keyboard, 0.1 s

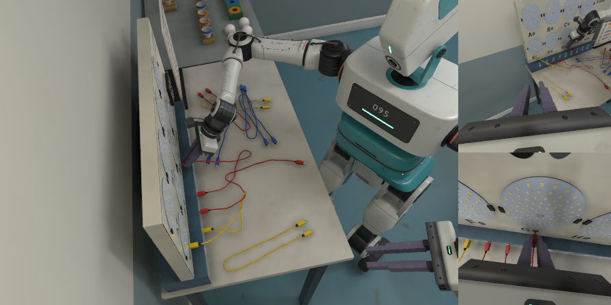R -219 950 659, -56 82 -10, -18 0 98, 12. L 266 780 251, -85 50 14, 17 0 99, 24. Base. Camera 1087, -6 81 59, 100 8 0

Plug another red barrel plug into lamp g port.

R> a6 s1 x12
